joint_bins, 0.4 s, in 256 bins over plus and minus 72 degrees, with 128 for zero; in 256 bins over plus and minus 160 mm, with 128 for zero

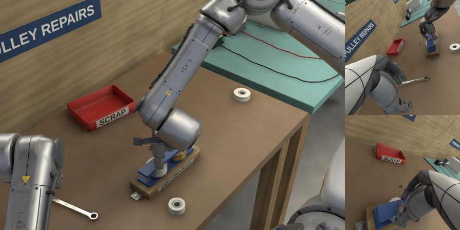R joints 124 17 -119 98 -92 68 -32, 558 23 78, 14 6 -99, 71 -70 5, 7, tips 17 34 122, 19 67 124, 7 48 71, -11 45 63. L joints 43 76 -23 117 98 -72 -8, 585 326 181, 0 0 -100, -58 82 0, 47, tips 13 -19 134, 26 -82 135, 6 -82 135, -11 -44 71. Torso joints 670. Base. Camera 5 628 861, 50 -61 -61, -77 -64 1

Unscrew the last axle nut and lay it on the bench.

118 117 126 90 172 161 158 31 128 127 128 128 129 128 128 128 132 128 127 132 128 128 128 128 128 128 128 115 128 128 128 128 128 128 128 128 128 128 128 128 128 128 128 128
